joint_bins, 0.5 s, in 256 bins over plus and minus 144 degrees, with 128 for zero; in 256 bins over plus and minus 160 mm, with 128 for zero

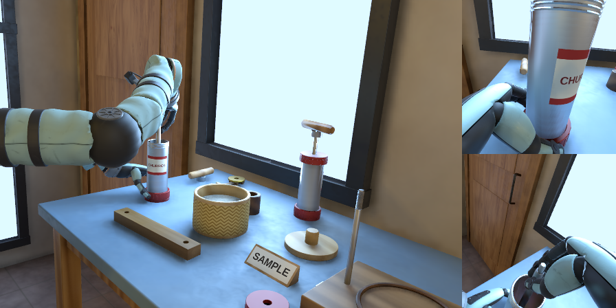R joints 85 58 -48 87 109 -71 53, 627 -117 194, -9 43 -90, 94 35 7, 2, tips 13 31 104, 17 44 105, 3 48 105. L joints 80 24 -71 83 35 -62 150, 626 -115 19, 26 -72 -64, -94 -34 0, 61, tips 13 -4 104, 18 -77 106, 4 -78 105. Torso joints 182. Base. Camera 58 -967 387, 68 69 -24, 72 -69 7

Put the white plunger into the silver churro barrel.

129 128 128 128 128 127 129 37 128 117 130 128 137 129 128 137 130 128 128 128 128 128 128 128 146 128 128 128 128 128 128 128 128 128 128 128 128 128
